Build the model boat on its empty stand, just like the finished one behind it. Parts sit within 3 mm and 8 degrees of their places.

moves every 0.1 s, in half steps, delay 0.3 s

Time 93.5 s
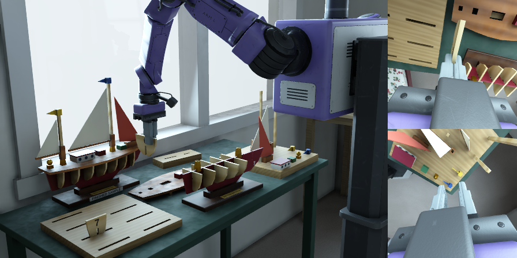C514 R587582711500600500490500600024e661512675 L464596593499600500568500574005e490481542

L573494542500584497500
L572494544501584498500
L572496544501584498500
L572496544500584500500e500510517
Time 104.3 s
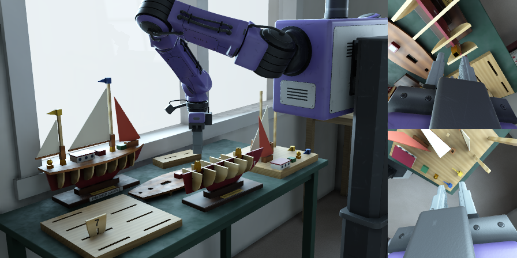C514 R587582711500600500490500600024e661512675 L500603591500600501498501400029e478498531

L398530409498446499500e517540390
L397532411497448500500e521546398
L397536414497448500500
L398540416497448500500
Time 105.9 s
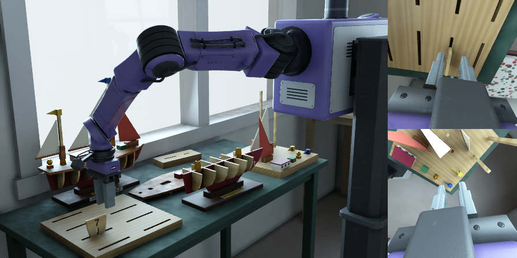C514 R587582711500600500490500600024e661512675 L436625537501600500571500430029e483518491

hold
hold
L499516502
L499530502
L499548502
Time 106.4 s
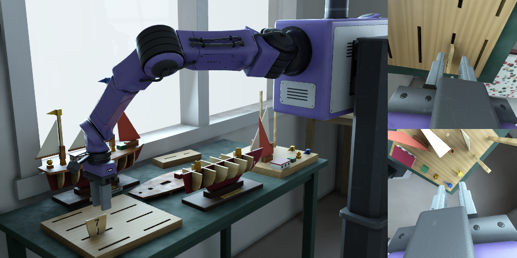C514 R587582711500600500490500600024e661512675 L435625537500600500571500430029e482518492

L499558502
L499556502
L499544502
L500526500
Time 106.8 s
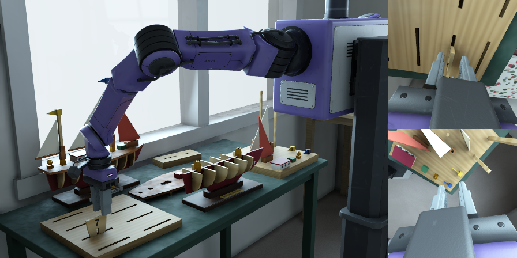C514 R587582711500600500490500600024e661512675 L435630537500600500571500430029e480518496

L500512500
hold
L500504500500500500470
hold
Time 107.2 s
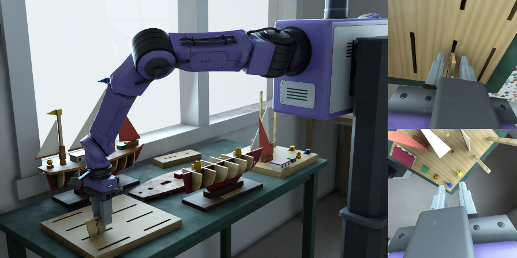C514 R587582711500600500490500600024e661512675 L435637537500600500571500430029e478520502

hold
hold
hold
hold
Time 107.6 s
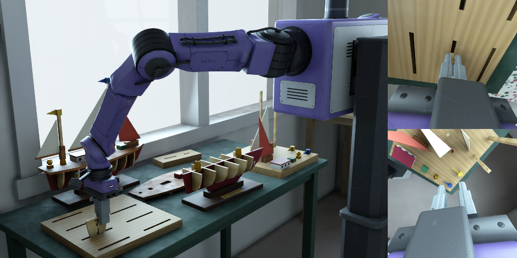C514 R587582711500600500490500600024e661512675 L435637537500600500571500430005e478520502

L498492499
L498480499
L500468500
L500460503e517488460
L510450510
L520438520
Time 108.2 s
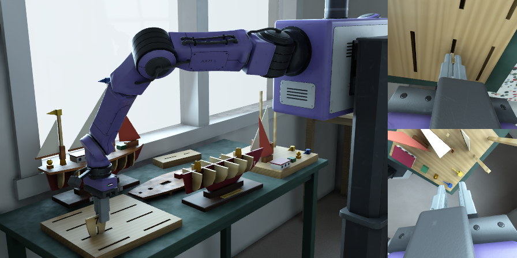C514 R587582711500600500490500600024e661512675 L435636537500600500571500430005e478520501

L541424535
L557412550e547548417
L571406563e554592418
L573406569e544590441
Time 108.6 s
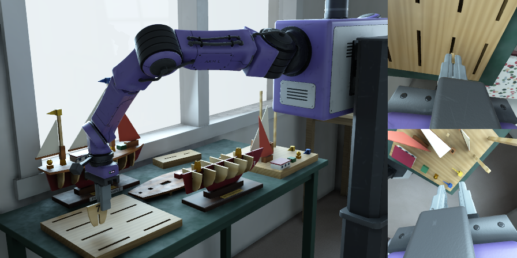C514 R587582711500600500490500600024e661512675 L436627538500600500571500430005e481518494

L576414572e518544479
L581426578
L589442584498490499500
L595454590498478499500
